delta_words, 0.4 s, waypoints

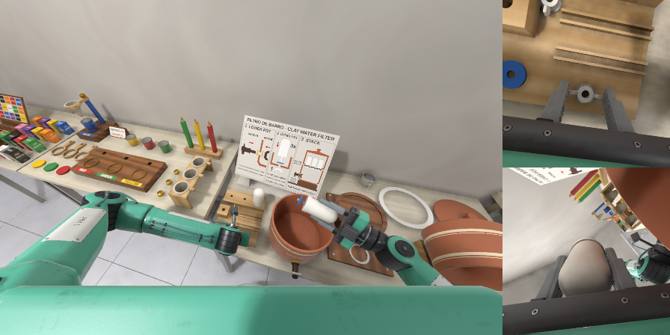R 214 484 256, -78 3 62, -31 85 -43, 49. L -53 735 270, 10 90 41, 97 1 -25, 45. Base. Head 0 48. Camera 769, 0 74 67, 100 0 0

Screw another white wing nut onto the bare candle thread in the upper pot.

R right 0 tipaway 0 close 10 L left 4 up 46 away 5 tipnear 2 ccw 2 tipright 1 close 10 B500500500
